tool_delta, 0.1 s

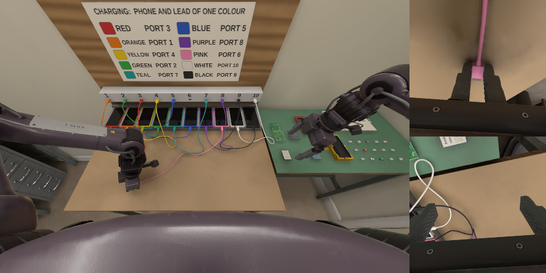R 359 461 284, -25 97 3, -12 0 -99, 110. L -327 622 169, -36 92 -15, 39 0 -92, 15. Base. Head 0 55. Camera 637, 0 82 57, 100 0 0

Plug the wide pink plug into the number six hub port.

R500500500500500500500 L501499502500500500485 B500500500
